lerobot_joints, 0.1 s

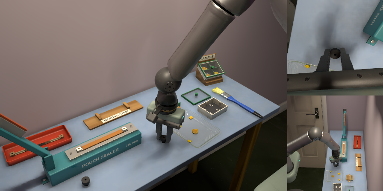R joints 5 48 30 114 -46 31 -61, 477 153 21, 0 0 -100, 88 47 0, 22. Torso joints 473. Camera -42 614 685, 66 -48 -58, -58 -81 1
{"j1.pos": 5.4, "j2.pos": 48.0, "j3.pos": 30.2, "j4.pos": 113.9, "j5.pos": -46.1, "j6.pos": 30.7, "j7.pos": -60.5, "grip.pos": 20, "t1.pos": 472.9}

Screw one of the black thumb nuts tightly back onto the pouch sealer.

{"j1.pos": 5.8, "j2.pos": 47.4, "j3.pos": 30.6, "j4.pos": 114.0, "j5.pos": -45.8, "j6.pos": 31.2, "j7.pos": -60.9, "grip.pos": 10, "t1.pos": 473.0}
